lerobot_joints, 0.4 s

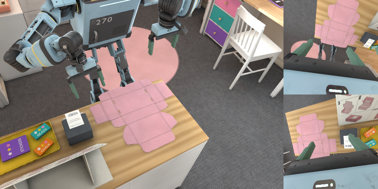R joints 76 53 -36 117 67 -100 45, 510 -295 296, 41 10 -91, 5 -99 -9, 110. L joints 124 13 -78 75 -81 108 -115, 519 45 405, 0 0 -100, 0 -100 0, 110. Torso joints 454. Base. Camera 1143 -470 1034, -53 37 -77, 50 86 7
{"right_j1.pos": 76.2, "right_j2.pos": 53.3, "right_j3.pos": -35.8, "right_j4.pos": 117.4, "right_j5.pos": 66.7, "right_j6.pos": -100.3, "right_j7.pos": 44.8, "right_grip.pos": 100, "left_j1.pos": 124.2, "left_j2.pos": 12.7, "left_j3.pos": -77.8, "left_j4.pos": 74.8, "left_j5.pos": -80.7, "left_j6.pos": 107.7, "left_j7.pos": -115.1, "left_grip.pos": 100, "t1.pos": 454.1, "forward.pos": 0.0, "left.pos": 0.0, "turn_left.pos": 0.0}

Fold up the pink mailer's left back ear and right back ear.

{"right_j1.pos": 76.4, "right_j2.pos": 53.2, "right_j3.pos": -35.9, "right_j4.pos": 117.8, "right_j5.pos": 66.7, "right_j6.pos": -100.7, "right_j7.pos": 45.3, "right_grip.pos": 100, "left_j1.pos": 124.3, "left_j2.pos": 13.3, "left_j3.pos": -77.6, "left_j4.pos": 75.7, "left_j5.pos": -80.6, "left_j6.pos": 107.7, "left_j7.pos": -114.7, "left_grip.pos": 100, "t1.pos": 454.1, "forward.pos": 49.2, "left.pos": -41.9, "turn_left.pos": -3.5}
